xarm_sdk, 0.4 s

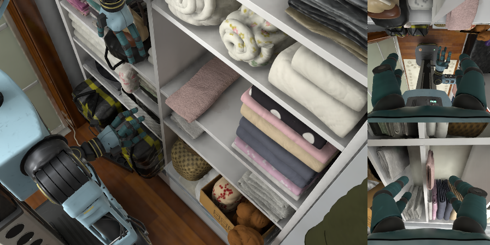R 357 -116 218, 99 -13 -5, 5 0 100, 76, tips 19 -46 131, 19 46 131, -19 45 131, -19 -46 131. L 411 -23 470, 0 0 -100, 0 -100 0, 112, tips 19 66 131, 19 -66 131, -19 -66 131, -19 66 131. Camera 36 -664 1257, 35 37 -86, 72 -69 -1
right.set_servo_cartesian([357.1, -116.3, 217.6, 92.7, 0.1, 82.5])
right.set_gripper_position(577)
right.move_thumb(18.5, -45.9, 131.3)
right.move_index(18.6, 46.1, 130.7)
right.move_middle(-18.6, 45.5, 130.7)
right.move_ring(-18.6, -45.7, 131.0)
left.set_servo_cartesian([411.3, -22.5, 470.1, -179.9, 0.1, 0.0])
left.set_gripper_position(850)
left.move_thumb(18.6, 66.1, 131.0)
left.move_index(18.6, -66.1, 131.0)
left.move_middle(-18.6, -66.1, 131.0)
left.move_ring(-18.6, 66.1, 131.0)

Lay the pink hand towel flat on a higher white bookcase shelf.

finish()
